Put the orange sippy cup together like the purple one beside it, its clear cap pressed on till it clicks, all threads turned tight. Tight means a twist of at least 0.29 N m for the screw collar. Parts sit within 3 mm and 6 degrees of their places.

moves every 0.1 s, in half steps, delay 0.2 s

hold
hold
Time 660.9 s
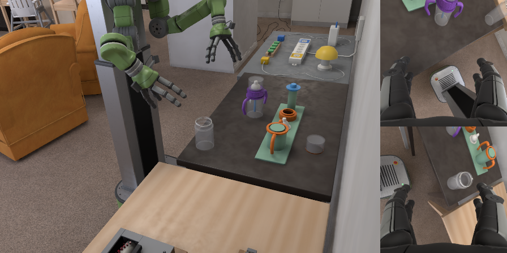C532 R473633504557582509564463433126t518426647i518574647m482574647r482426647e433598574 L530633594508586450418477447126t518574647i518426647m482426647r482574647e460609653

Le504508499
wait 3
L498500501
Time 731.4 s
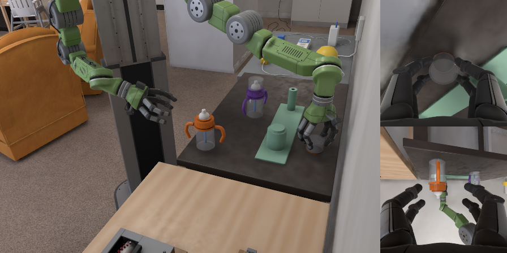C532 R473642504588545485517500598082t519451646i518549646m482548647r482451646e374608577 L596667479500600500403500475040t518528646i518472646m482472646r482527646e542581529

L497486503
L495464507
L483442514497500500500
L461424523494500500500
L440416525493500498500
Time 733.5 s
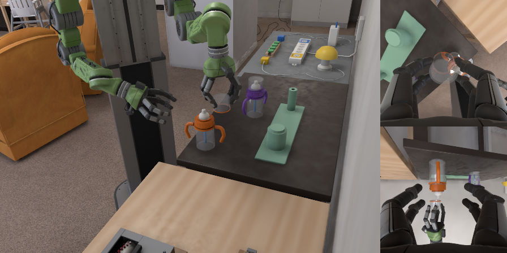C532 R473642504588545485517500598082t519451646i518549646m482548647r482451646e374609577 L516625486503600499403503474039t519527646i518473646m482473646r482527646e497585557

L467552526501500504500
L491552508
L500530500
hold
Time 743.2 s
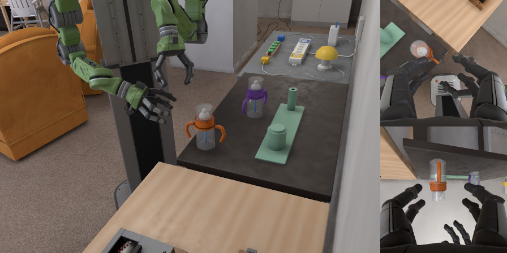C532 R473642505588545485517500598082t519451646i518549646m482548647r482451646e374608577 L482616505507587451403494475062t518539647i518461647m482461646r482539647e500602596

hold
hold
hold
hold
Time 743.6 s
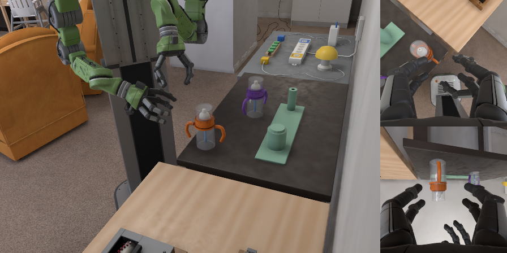C532 R473642505588545485517500598082t519451646i518549646m482548647r482451646e374608577 L482616505507587451403494475062t518539647i518461647m482461646r482539647e500602596

hold
hold
hold
hold
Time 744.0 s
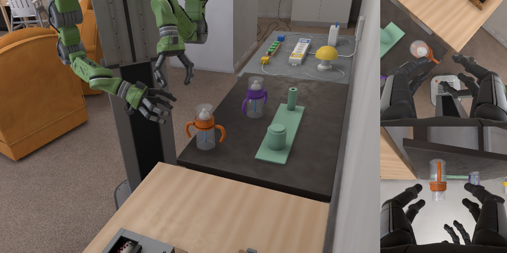C532 R473642505588545485517500598082t519451646i518549646m482548647r482451646e374608577 L482616505507587451403494475062t518539647i518461647m482461646r482539647e500602596

done
